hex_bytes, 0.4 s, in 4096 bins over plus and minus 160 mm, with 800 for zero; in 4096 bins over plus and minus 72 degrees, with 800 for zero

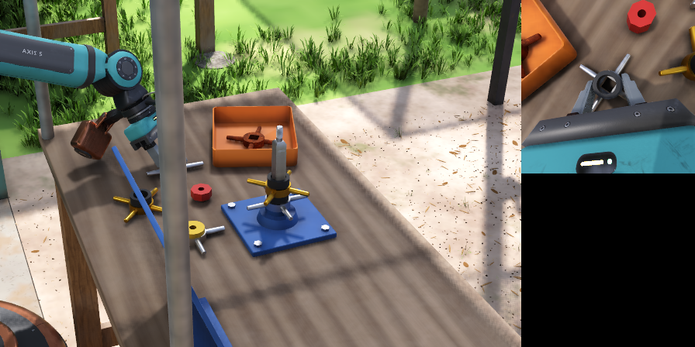R -171 933 1557, 51 83 -22, -38 0 -92, 48. Camera 951, 0 52 85, 100 -1 0

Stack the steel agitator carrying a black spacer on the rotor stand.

ACF873634808801804AE1
